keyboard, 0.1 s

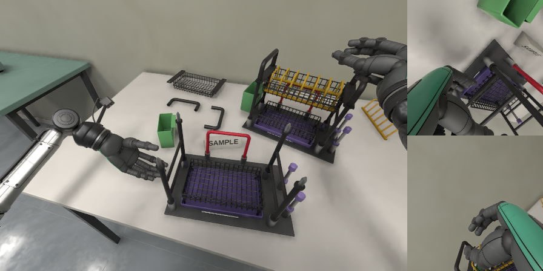R 293 125 369, -48 6 88, 86 -17 48, 25, tips 15 27 124, 23 67 125, 6 67 125, -10 40 66, -22 39 59. L -120 364 281, 96 1 -27, -3 -99 -15, 86, tips 15 4 125, 21 -95 127, 4 -98 125, -12 -98 122, -28 -98 106. Base. Head 0 34. Camera 487, 0 71 71, 100 0 0

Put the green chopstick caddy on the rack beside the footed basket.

L> a1 r5 w5 i3 e2 x1 thumb 0 -3 1 middle 0 1 0
